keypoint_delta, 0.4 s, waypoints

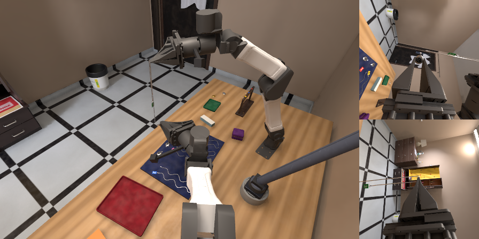R -69 253 517, -98 12 -19, -11 -99 -5, 0. L -52 505 505, -48 3 87, -1 -100 3, 18. Camera 737, 2 68 73, 100 -2 0

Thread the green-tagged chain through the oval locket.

R500502497501500499501500499 L498501500497504497496495498
